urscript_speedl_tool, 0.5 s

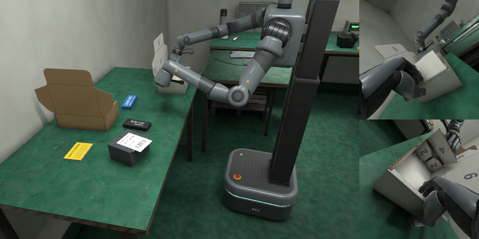R -56 639 1539, -22 97 11, -27 5 -96, 59, tips 16 7 123, 27 82 124, 6 83 125, -15 78 121. L -77 567 1283, -4 83 56, 1 56 -83, 19, tips 17 -29 124, 25 -64 125, 6 -65 125, -14 -65 121. Base. Camera 662, -1 54 84, 100 2 0

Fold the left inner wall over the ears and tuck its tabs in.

speedl(in_tool([0.000, 0.000, 0.000, 0.00, 0.00, 0.00]), a=5) # right
rq_move(101) # right
set_thumb([0.000, 0.000, 0.000]) # right
set_index([0.000, 0.000, 0.000]) # right
set_middle([0.000, 0.000, 0.000]) # right
set_ring([0.000, 0.000, 0.000]) # right
speedl(in_tool([0.026, -0.043, 0.066, -0.42, 0.08, 0.17]), a=5) # left
rq_move(204) # left
set_thumb([0.000, 0.000, 0.000]) # left
set_index([0.000, 0.000, 0.000]) # left
set_middle([0.000, 0.000, 0.000]) # left
set_ring([0.000, 0.000, 0.000]) # left
set_base([0.000, 0.000, 0.000])
